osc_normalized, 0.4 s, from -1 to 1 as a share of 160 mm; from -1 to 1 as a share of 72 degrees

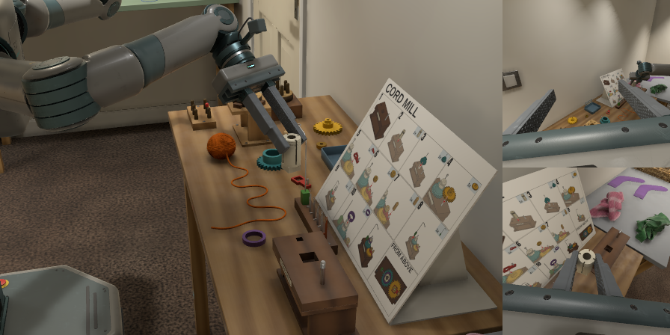R 637 -594 225, 38 -66 -65, -87 -50 0, 33. L 499 159 469, 68 -73 -7, -72 -68 12, 128. Base. Camera 345 -1625 727, 19 87 -46, 98 -22 -2

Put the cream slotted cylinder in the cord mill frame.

[-0.059, -0.619, -0.268, -0.003, -0.005, -0.137, 0.61, 0.000, -0.003, 0.000, 0.000, 0.000, 0.000, -1.00, 0.000, 0.000, 0.000]
